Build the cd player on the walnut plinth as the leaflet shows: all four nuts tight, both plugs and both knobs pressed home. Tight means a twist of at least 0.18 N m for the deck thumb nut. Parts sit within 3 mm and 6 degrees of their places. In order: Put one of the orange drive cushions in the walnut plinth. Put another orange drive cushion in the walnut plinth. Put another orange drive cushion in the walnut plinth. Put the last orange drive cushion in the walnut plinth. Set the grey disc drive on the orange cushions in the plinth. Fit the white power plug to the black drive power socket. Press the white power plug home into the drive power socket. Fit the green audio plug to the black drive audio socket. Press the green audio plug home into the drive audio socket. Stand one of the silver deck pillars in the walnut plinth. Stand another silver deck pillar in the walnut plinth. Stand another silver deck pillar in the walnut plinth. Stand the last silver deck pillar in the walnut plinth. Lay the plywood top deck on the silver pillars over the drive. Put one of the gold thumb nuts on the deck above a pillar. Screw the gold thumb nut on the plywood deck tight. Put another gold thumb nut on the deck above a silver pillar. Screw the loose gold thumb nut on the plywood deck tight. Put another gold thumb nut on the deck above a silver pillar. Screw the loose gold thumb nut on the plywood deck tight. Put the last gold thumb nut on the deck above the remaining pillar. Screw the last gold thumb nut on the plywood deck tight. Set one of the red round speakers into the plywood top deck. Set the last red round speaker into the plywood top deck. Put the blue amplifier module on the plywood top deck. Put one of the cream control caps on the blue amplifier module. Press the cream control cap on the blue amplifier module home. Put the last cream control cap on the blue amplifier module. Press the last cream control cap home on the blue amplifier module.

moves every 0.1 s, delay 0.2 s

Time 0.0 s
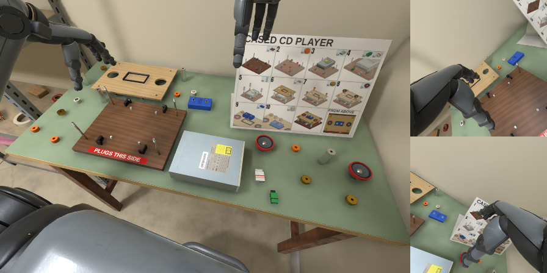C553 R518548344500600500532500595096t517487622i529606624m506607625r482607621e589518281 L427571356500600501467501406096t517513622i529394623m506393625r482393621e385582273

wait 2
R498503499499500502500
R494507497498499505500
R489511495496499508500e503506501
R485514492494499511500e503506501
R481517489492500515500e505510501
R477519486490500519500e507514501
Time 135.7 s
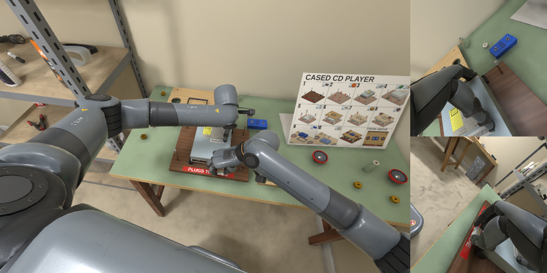C553 R513654328497599510400496508020t517529623i525566625m506565624r486543556e595603255 L521652373496596472486472405096t517514622i529394623m506393625r487460567e438580324

R501500505 L500501498t500498501
R502500506t502523492i499487496m500489496 L500501497
R502500506t502526490i499486495m500488495 L499501497
Rt502529489i499484495m500486495
R501500505t502531488i499483494m500486494 Li500503501
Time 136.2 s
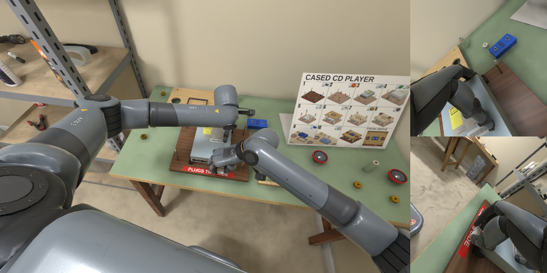C553 R513655329497599510400496508020t518529623i525566625m506565624r486543556e594603256 L521652372496596472486472405096t517512622i529392623m506393625r487460567e438580324

Rt502531487i499482494m500485494
Rt501531487 Li500504502
Rt501529488i499483494m500486494
Li500505502
Rt500527490i499484495m500487495 Lt501500500
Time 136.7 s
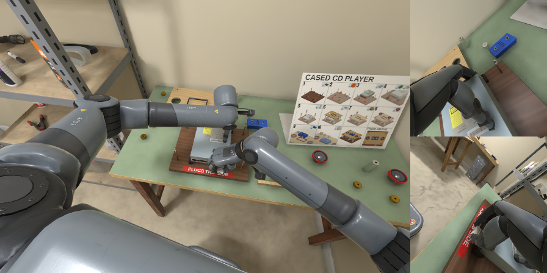C553 R512655330497599510400496508019t518530623i525566625m506565624r486543556e594603257 L520652372496596472486472405096t517512622i529392622m506392625r487460567e437580324

Li499506502
Rt499526490m500488495
Rt499525491i499485495 Lt500499500i499506502
Rt499524491m500489495
hold
Ri499486496
Rt499526490i499484495m500488495 Li499506502
Rt499528489i499483495m500487495
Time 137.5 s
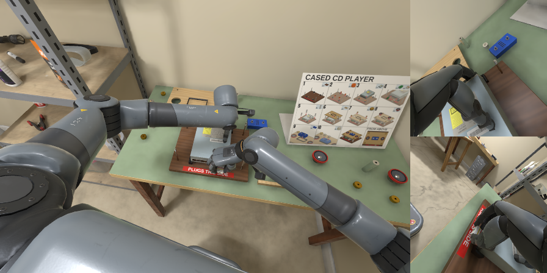C553 R512655329497599510400496508019t518530623i525567625m506565624r486543556e594603256 L520652372496596472486472405096t517513622i529393623m506393625r487460567e437580324

R502499506 L500501498
R502499508 L500501497
R502500510t498526490i499484495
R502500509 L500502497i499507502
Rt501526490i499485495m500488495 L500502497i499508502
Rt501525490 Lt499500499i499509502
Rt501525491 Li499510503
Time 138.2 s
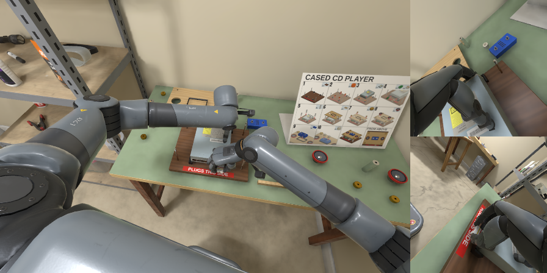C553 R512655330497600509400496508019t519530623i525567625m506565624r486543556e593603257 L520652372496596472486472405096t517513622i529392623m506392624r487460567e437580324

Rt500526490i499484495 Lt500499499i499511503m500502500
Rt500529488i499482494m500486494 Lt500497501i499513504
R503500507t500530488 Lt501495502i498515504
Lt501495502i498516504m500502501
Lm500502501
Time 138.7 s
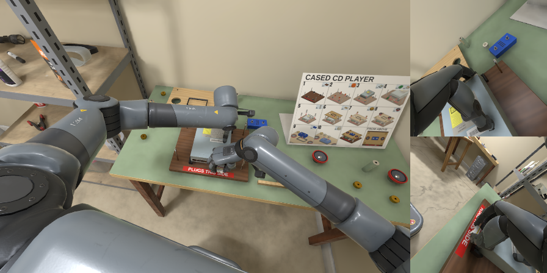C553 R512655331497600509400496508019t520530623i525567625m506565624r486543556e593602257 L520652372496596473486472405096t517512621i529393623m506392624r487460567e437580324

Lt500497501
Rt499528488 Lm500502500
hold
Rt498527489i499483494m500487494 Lm500502500
Lt501497500
hold
R503499508t498530487i499481494m500485493
Rt499532486i498480494m500484493
Rt501533485
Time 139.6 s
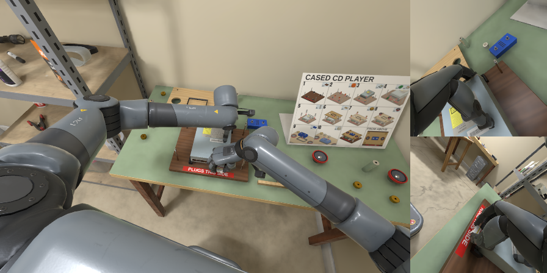C553 R512655330497600509400496508019t520531623i525568625m506565624r486543556e593602257 L520652372496596472486472405096t517510622i529394623m506393624r487460567e437580324

R503500509
Rt501532486
R503499508t500530487i498480494m500485494
hold
Rt499528488i499482494m500486494
Rt499527489m500487494
Rt499526490i499483495m500487495
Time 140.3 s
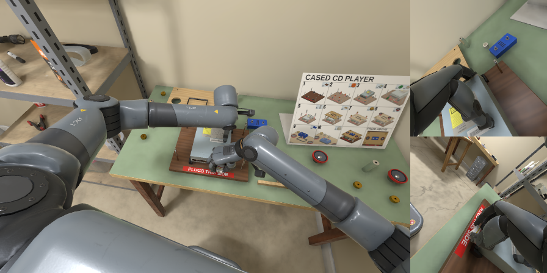C553 R512655331496600509400496507019t522531623i525569625m506565624r486543556e593602258 L520652372496596472486472405096t517510621i529395623m506393624r487460567e437580324

hold
Lm500502501
hold
hold
hold
Rt498525490m500488495
Lm500503500
hold
Rt499526490m500487495 L500502496
R503500508
hold
R503499509
hold
hold
R503500509
hold
Lt500498501
hold
hold
hold
Lt500498500
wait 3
R502500506 L500502498
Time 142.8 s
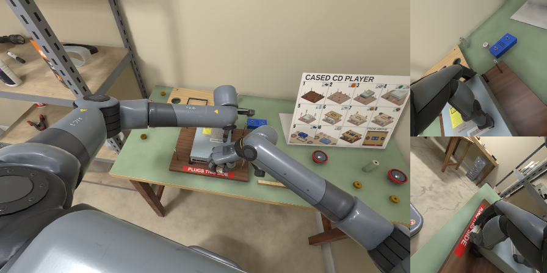C553 R512655331496600509400496507019t523531623i525569625m506564624r486543556e593602258 L520652372496596472486472405096t517509622i529394623m506393624r487460567e437580324

R501500504 L500502500
R501500502 L501502501
R500500500 L501502502
R500500500t499525490i499484495m500488495 Lm500499500
Lm500498500
Rt499524491i499485496
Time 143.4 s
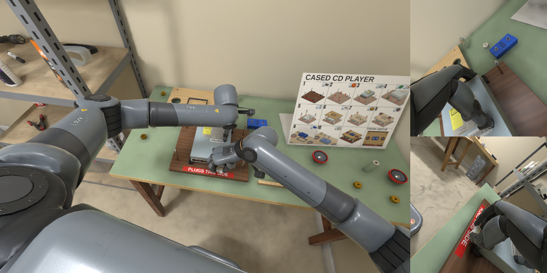C553 R512654330497599510400496508019t522531623i525568625m506565624r486543556e593603257 L521652373496596472486472405096t517510621i529399625m506395625r487460567e438580324

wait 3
Rt500520493i499487497m500490496
Rt500509498i500495499m500496499
Rt500499500i500501500m500501500
Rt500499500i500501500
Rt500499500i500502500m500502500
Rt499498500i500502500m500502500
Rt499495500i500504500m500504500r500500501 Lt501498501
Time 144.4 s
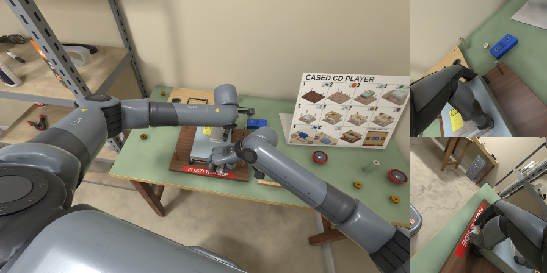C553 R512654330497599510400496508022t522529623i526570625m506566625r486543556e593603257 L521652373496596472486472405096t517510621i528400625m506394625r487460567e438580324

Rt497492500i501505499m500506500r500499505
Rt496493500i500503499r500497506
Ri500500499r500498507
Rt498499500i500498500r500499505
Rt499500500r500500504
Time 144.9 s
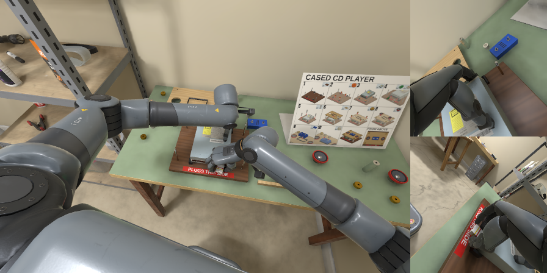C553 R512655330497599510400496508035t519522623i526575625m506572625r487541560e593603256 L521652373496596472486472405096t517511622i528401625m506394625r487460567e438580324

R500500498
R499500491
R497500482r500500501
R501501479
R507502481 Lt500498500
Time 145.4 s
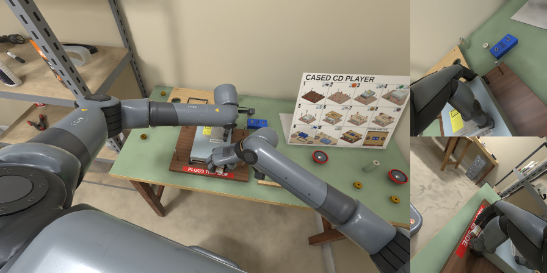C553 R512655329497599510400496508036t517521623i526573625m506573625r487540566e594603255 L521652373496596472486472405096t518510622i528402625m506394625r487460567e438580324

R512502489
R515503497 Lt500498500
R511502501
hold
hold
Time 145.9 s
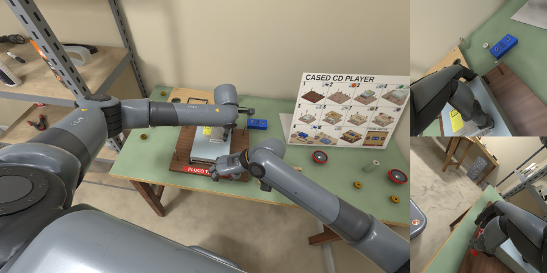C553 R516656322497599510400496508036t517521623i526573625m506573625r487540567e598603249 L521652373496596472486472405096t517510622i528401625m506394625r487460567e438580324

hold
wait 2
R501500501
R501500503
R501499505 L500501497
R501499506 L500501496
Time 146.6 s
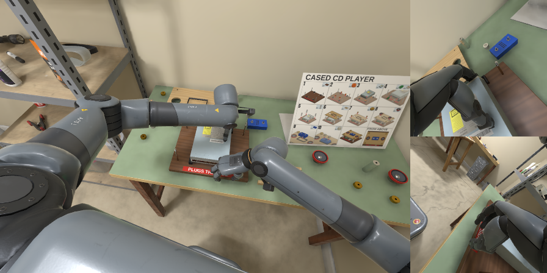C553 R517656322497599510400496508036t517521623i526573625m506573625r487540567e599603249 L521652373496596472486472405096t517510622i528401625m506394625r487460567e438580324

R501499507 L500502495
R502499508 L500502495
R502499509 L499502494
R502499509
L500502494
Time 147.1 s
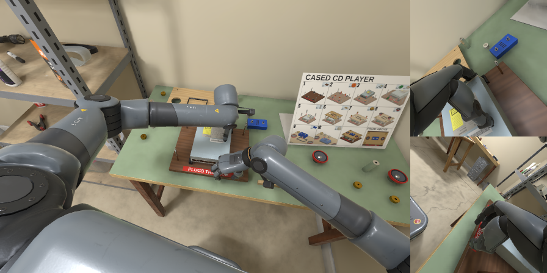C553 R518656324497600509400496507036t517521623i526573625m506573625r487540567e598603251 L521651373496596472486472405096t517508622i529398624m506394625r487460567e438580324

Rm500499500
L500503496t501499501
hold
hold
Lt501500500
hold
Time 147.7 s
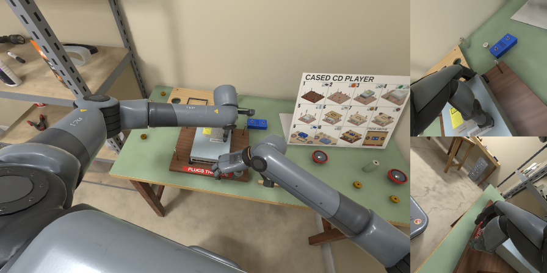C553 R517656324497600509400496506036t517521623i526573625m506573624r487540567e598602251 L520651372496596472486472405096t518508622i529395624m506393625r487460567e437580324

hold
R501498505 L500503498
R501498502 L501503500t500499500
R500499500 L501502502t500499500
R499499497 L501502501
R493498496 L501502500
R487497497
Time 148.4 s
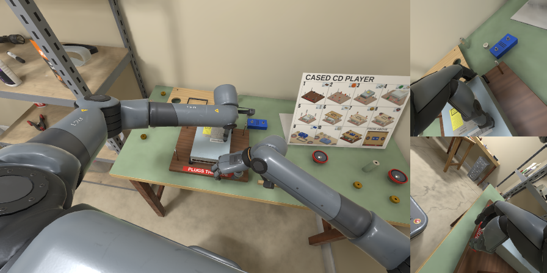C553 R517656323497599510400496507036t517521623i526573625m506573625r487540567e598603250 L521652373496596472486472405096t518510622i529399625m506393625r487460567e438580324

R485497503
R488497510
R495498515
R500499516
R502499511 Lt499498501
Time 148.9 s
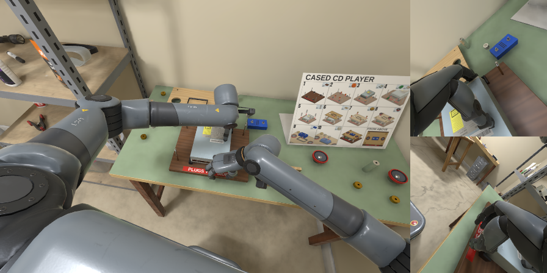C553 R512655325497599510400496508035t517521623i526573625m506573625r487540567e595603254 L521652373496596472486472405096t518510622i528402625m506393625r487460567e438580324

hold
hold
Lt499497500
hold
hold
hold
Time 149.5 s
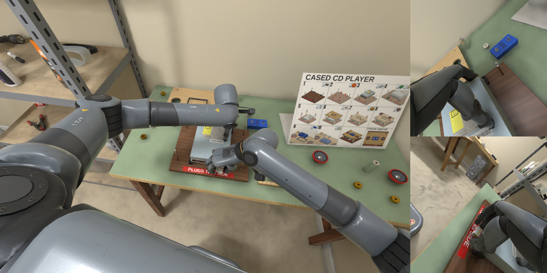C553 R512655329497599510400496508035t517521623i526573625m506573625r487540567e594603255 L521652373496596472486472405096t517511622i528402626m506393625r487460567e438580324

Lt500498501
hold
hold
Lt500498500
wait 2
R500500504t500505500i500495500m500495500 Lt501498501
R501500507
R501499506m500495500
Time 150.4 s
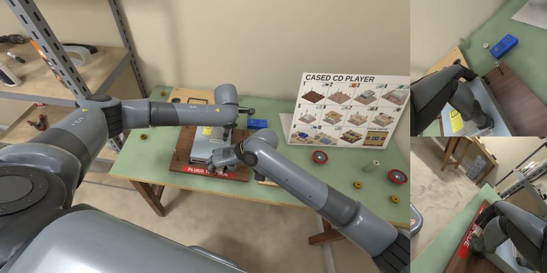C553 R512655329497599510400496508035t517521623i526573625m506573625r487540567e594603256 L521652373496596472486472405095t517510622i528402626m506393625r487460567e438580324

R500500503t500504500i500501500m500495500
R500500501t500503500i500501500m500495500 Lt500498500
Rt500504500m500495500 Lt500498500
Rt499500500i500499500m500499500
Rt500503499i500497499m500498499r500500499
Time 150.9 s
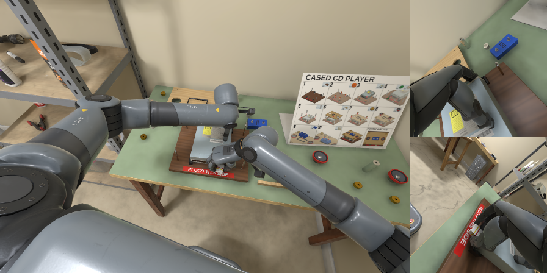C553 R512655331497599510400496508025t517526624i526571625m506565625r487540567e593602257 L521652373496596472486472405096t517510622i528403626m506393625r487460567e438580324

Rt500507498i500495499m500496498r500500497
Rt501510498i500494499m500495498
Rr500500497
Rm500495498r500500497
Rt500509498r500500497
Rr500500497
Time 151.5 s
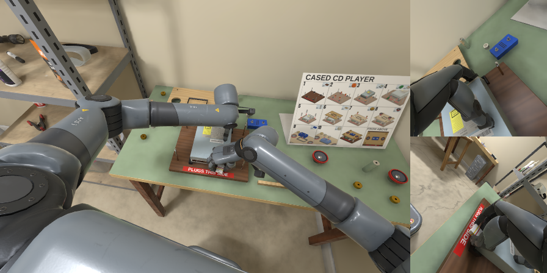C553 R512655331497599510400496508022t517528623i526569625m506564625r487540563e593602257 L521652373496596472486472405095t517510622i528402626m506393625r487460567e438580324

Rr500500497
hold
R500500499r500501498
hold
hold
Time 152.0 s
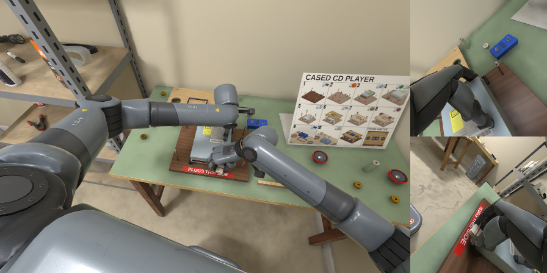C553 R512655331497599510400496508022t517528623i526569625m506564625r487540559e593602257 L521652373496596472486472405095t517510622i528402626m506393625r487460567e438580324

Rr500501499
hold
hold
Rr500501499
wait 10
Rt503523492i499489497m500488495r500500501
Rt505538483i498480494m500481491
Rt507545475i498476491m500477488
Rt507544476
Rt506543477m500477488r500500499
Rt506540479i498478492m500478489
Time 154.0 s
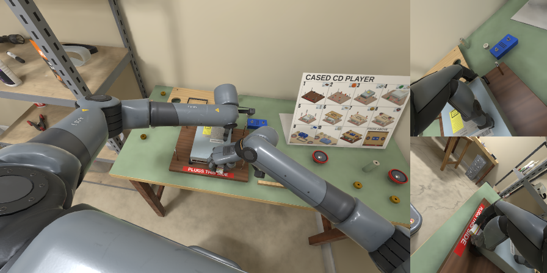C553 R512655331497599510400496508019t517530623i525568624m506564624r486543558e593602257 L521652373496596472486472405095t517510622i528402626m506393625r487460567e438580324

Rt505536483i498480494m500481491
Rt504531487i499484495m500484493
R499499499t503526490i499486496m500486494 L499501498
Rt503523492i499488497m500488495
Rt502519494i499490497m500489496
Rt502518495i499491498
Rt503520494i499490498
Rt503525492i499488497m500487495
Rt504527490i499487496m500486494
hold
R500500500i499488496m500487494
hold
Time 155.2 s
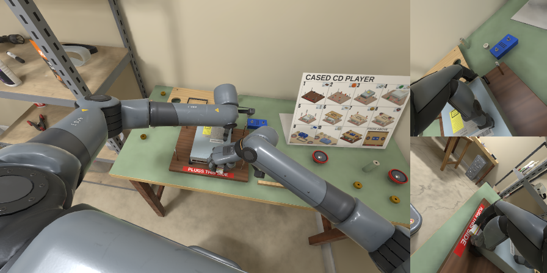C553 R512655331497599510400496508020t517528623i525567625m506563625r486543557e593602257 L521652373496596472486472405095t517510622i528402626m506393625r487460567e438580324

R501500500 L500501497
Rt503528489i499486496m500485493
Rt503529489
Ri499485496
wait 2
Rt503528489i499486496
Rt503527490i499487496m500486494
Rt502515496i499493498m500492497
Rt500501500i500499500m500499500
Rt500499500i500501500m500501500
Rt500499500i500501500m500501500
Rt500499500i500502500m500502500
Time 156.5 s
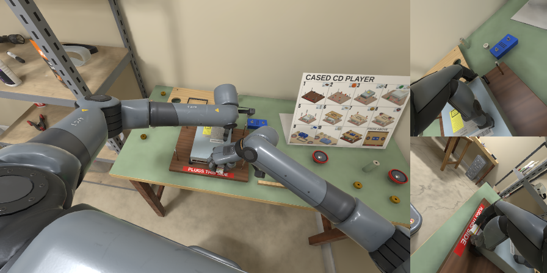C553 R513655331497599510400496508022t517528623i525568625m506564625r486543557e593602257 L521652373496596472486472405095t518509622i528402625m506393625r487460567e438580324

Rt500498500i500502500m500502500
Rt500493500i501507500m500508500r500499503
Ri501505500m500507499r500499505
Rt500496500i500503500r500499505
Ri500498500m500501500r500499506
Rr500499505
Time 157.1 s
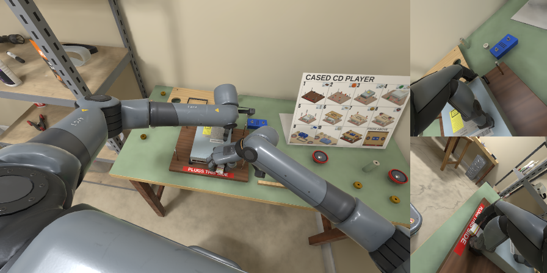C553 R513655331497599510400496508035t517522624i526575625m506572625r487542559e593602257 L521652373496596472486472405095t517509622i528402625m506393625r487460567e438580324

Rr500499504
R499500494
R497500484r500500501
R498500477r500500501
R504500477
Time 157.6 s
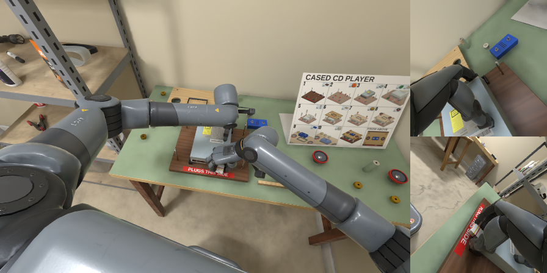C553 R512655330497599510400496508036t517520624i526573625m506573625r487540566e593603256 L521652373496596472486472405095t517509622i528402625m506393625r487460567e438580324

R510502483
R515503492
R514502499
hold
R502500500
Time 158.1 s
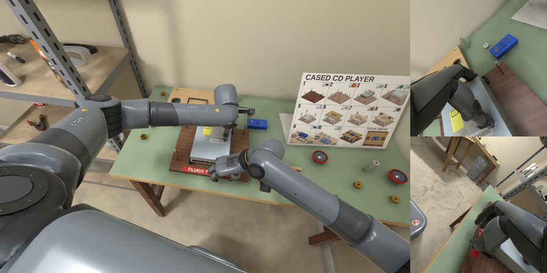C553 R516656321497599511400496508036t517520624i526573625m506573625r487540567e598603249 L521652373496596472486472405095t517509622i528402625m506393625r487460567e438580324

hold
hold
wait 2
R500500501
R500500503
R501499505 L500501497
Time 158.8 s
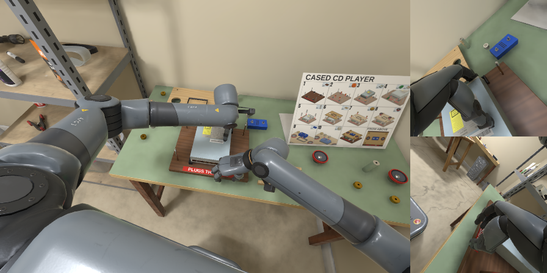C553 R518656322497599510400496508036t517520624i526573625m506573625r487540567e599603248 L521652373496596472486472405095t517509622i528402625m506393625r487460567e438580324

R501499505 L500501496
R501499506 L500502495
R502499507m500500499 L500502494e499498501
R502499508 L499502494t500499500
R502499508 L500502494
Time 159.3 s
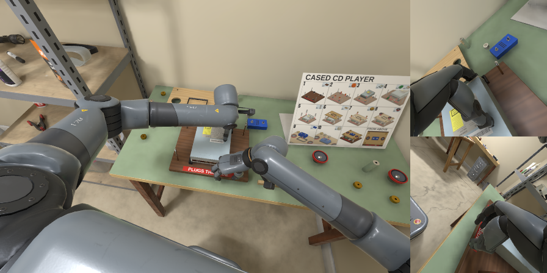C553 R518656323497600509400496507036t517520624i526573625m506573625r487540567e599602250 L521652373496596472486472405095t517508622i528400625m506393625r487460567e438581324

R502499507 L500502494
R502498507m500499500 Lt500499501
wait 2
Lt500500499
L500503495500501500500
R502498508m500498501
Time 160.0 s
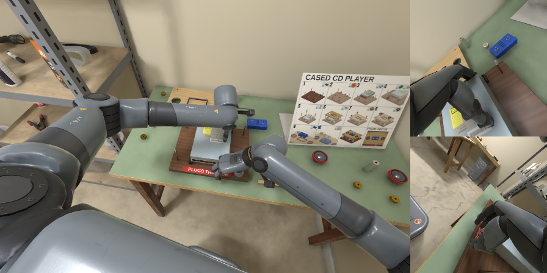C553 R518656324497600509400496507036t517520624i526573625m506574624r487540567e598602251 L520651372496596472487472405096t517508623i529396624m506393625r487460567e437580324

R502498509 L500502496t500499501
R502498510
R503498510m500498500
Lt500501500
Lt500501499
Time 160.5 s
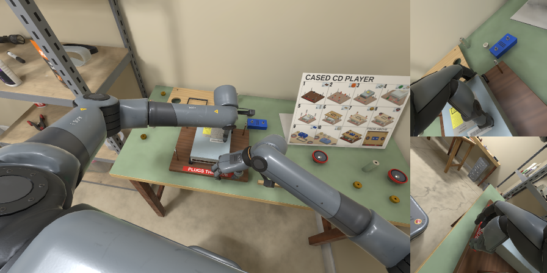C553 R518656324497600509400496506036t517520624i526573625m506573625r487540567e598602251 L520651372496596473486472405096t517508622i529395624m506393625r487460567e437580324

Rm500498499 L500503496
hold
Lt500499501
Lm500500499
hold
R502498507m500498499 L501502497
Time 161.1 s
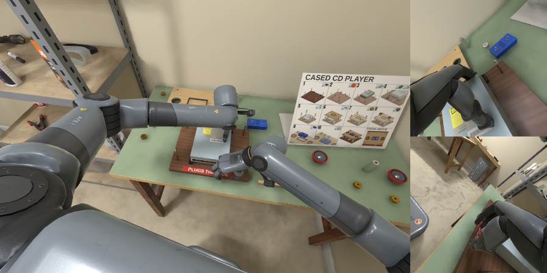C553 R518656324497600509400496506036t517520624i526573625m506573625r487540567e598602252 L520651372496596473486472405096t517509622i529395623m506393625r487460567e437580324

R502498503 L501502500
R501498500 L501502501t501500500m500500501
R501498498 L501502501
R497498496 L501502501
R490498496
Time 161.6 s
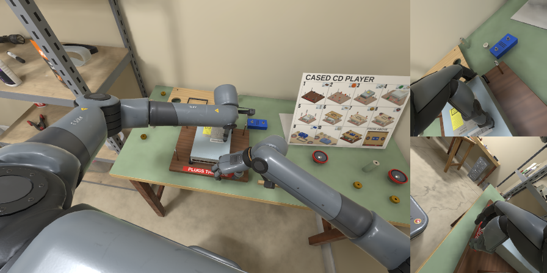C553 R518656323497599510400496507036t517520624i526573625m506573624r487540567e599602250 L521652373496596472486472405096t517510622i529398624m506393624r487460567e438580324

R486498499 Lt500497500
R485498505m500501501
R490498512
R497499515
R501499513
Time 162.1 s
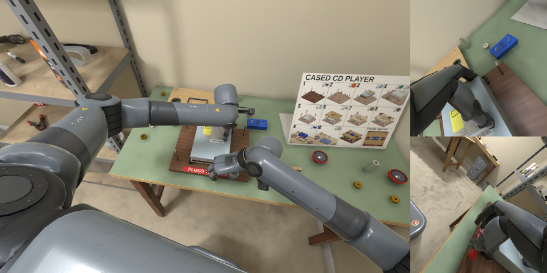C553 R513655323497599510400496508035t517520624i526573625m506572624r487540567e596604251 L521652373496596472486472405096t518510622i528402625m506393625r487460567e438580324

L500501498
R500500501
Lt499498501
hold
hold
